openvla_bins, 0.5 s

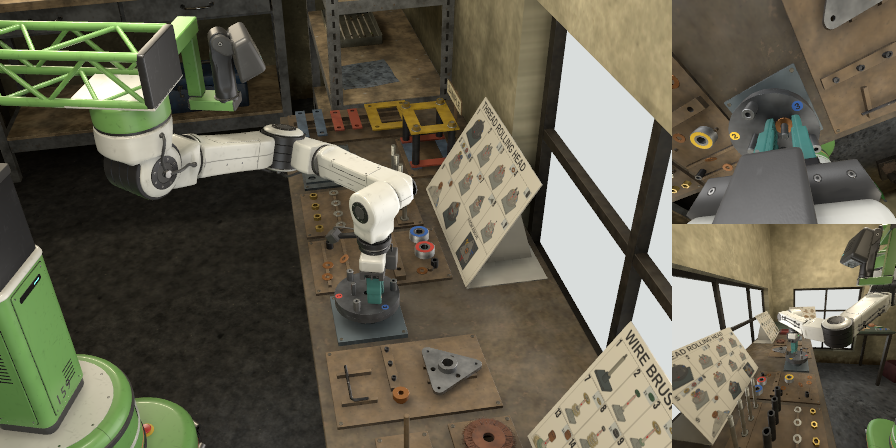R 84 145 1630, 5 81 58, -18 58 -80, 23. Base. Camera 1962, -5 -81 -58

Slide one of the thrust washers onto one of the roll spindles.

128 132 130 128 128 128 103 128 128 128
